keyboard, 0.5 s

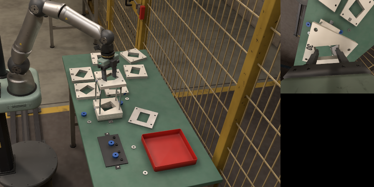R -58 1044 1466, 12 99 -10, 65 0 76, 59. Base. Camera 1281, 6 61 79, 100 -10 0

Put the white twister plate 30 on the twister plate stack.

> a3 f5 s3 e2 z11
